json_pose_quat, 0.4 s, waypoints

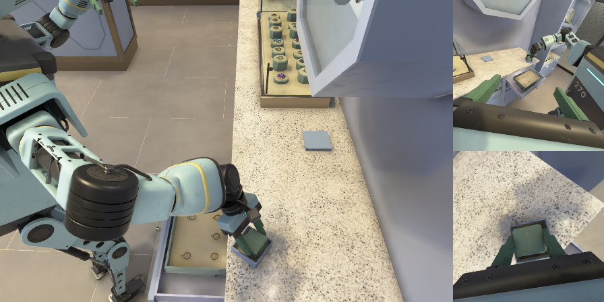R 317 -662 928, 9 -48 -87, -98 -17 -1, 55. L 448 110 1278, -13 -93 -33, -99 12 4, 110. Camera 11 -922 1688, 45 52 -72, 74 -67 -3
{"right": {"position": [0.317, -0.662, 0.928], "rotation": [0.161, 0.740, -0.623, 0.198], "gripper": 0.055}, "left": {"position": [0.448, 0.110, 1.278], "rotation": [0.443, 0.548, -0.605, 0.372], "gripper": 0.110}}

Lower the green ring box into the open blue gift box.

{"right": {"position": [0.317, -0.663, 0.925], "gripper": 0.069}, "left": {"position": [0.447, 0.110, 1.279], "rotation": [0.442, 0.549, -0.604, 0.372]}}
